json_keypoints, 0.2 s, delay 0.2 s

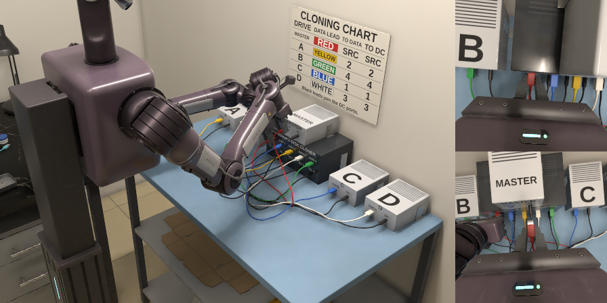R 622 -17 197, 43 0 -90, 0 -100 0, 15. L 676 107 84, 40 1 -92, 0 -100 -1, 15. Base. Camera -398 -1091 995, 51 69 -52, 80 -60 -1
{"right": {"points": [571.0, -17.2, 305.7, 622.0, 0.1, 197.2, 622.0, -34.6, 197.1]}, "left": {"points": [628.0, 106.1, 193.8, 676.0, 89.4, 83.7, 676.1, 124.1, 83.9]}, "base": [0.0, 0.0, 0.000]}

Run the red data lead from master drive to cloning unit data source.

{"right": {"points": [574.5, -17.2, 304.0, 625.3, -7.2, 195.3, 625.3, -27.2, 195.3]}, "left": {"points": [625.2, 107.0, 191.8, 675.6, 84.7, 82.9, 675.7, 129.4, 83.0]}, "base": [0.9, 0.0, -0.001]}
